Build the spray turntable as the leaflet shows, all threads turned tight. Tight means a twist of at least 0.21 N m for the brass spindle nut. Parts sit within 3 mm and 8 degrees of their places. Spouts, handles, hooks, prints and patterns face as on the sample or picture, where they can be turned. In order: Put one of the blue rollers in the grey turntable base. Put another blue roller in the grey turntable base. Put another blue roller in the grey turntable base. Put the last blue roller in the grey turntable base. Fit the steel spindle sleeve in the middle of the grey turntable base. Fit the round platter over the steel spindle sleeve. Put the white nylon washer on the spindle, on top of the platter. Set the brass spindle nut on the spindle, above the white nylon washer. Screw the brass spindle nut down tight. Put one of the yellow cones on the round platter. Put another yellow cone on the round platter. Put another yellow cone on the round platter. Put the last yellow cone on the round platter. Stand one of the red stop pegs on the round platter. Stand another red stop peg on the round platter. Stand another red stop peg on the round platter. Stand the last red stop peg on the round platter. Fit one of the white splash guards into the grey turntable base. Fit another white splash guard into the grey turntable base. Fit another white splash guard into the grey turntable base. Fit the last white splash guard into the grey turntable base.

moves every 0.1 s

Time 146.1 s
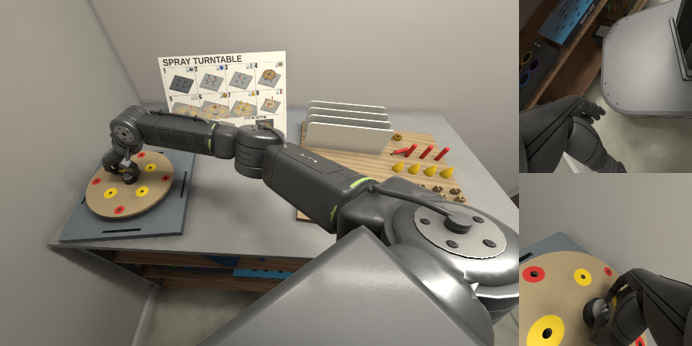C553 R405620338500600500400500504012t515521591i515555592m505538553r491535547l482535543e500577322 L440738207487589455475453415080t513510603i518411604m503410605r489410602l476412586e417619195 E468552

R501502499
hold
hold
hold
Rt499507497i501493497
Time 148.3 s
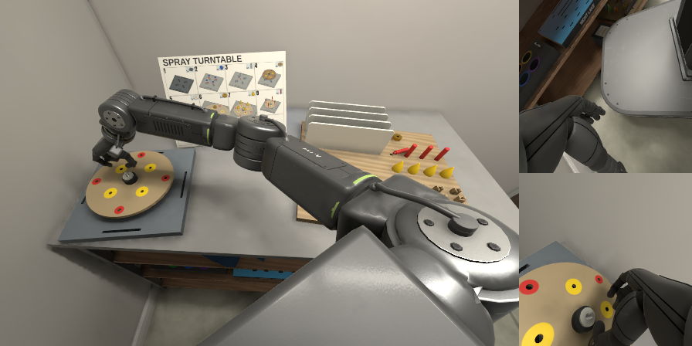C553 R404611338500600500400500504023t513514591i514565592m505536562r491534555l482533549e500573323 L440738207487589455475454415080t513510603i518411604m503410605r489410602l476412586e417619195 E468552

Rt501488512i502515513m499510528
Rt500480512i503518511m499535539l501500501
Rt501481506i506517504m501546531
Rt499488501i502508500m501541514
Rt499494499i503503499m501524502
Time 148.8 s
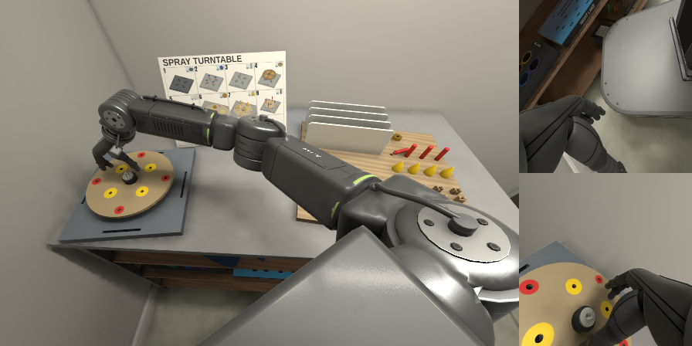C553 R404611338500600500400500504079t514492604i518588605m505580606r491534555l482533550e500573323 L440738207487589455475453415080t513510603i518411604m503410605r489410602l476412586e417619195 E468552

hold
hold
R514493503500503500500t500506501i501493501m500494500e513496510
R527487506500507500500t500511501i500487501m500488500e528497518
R545484510500513500500t500512501i500486501m500489500
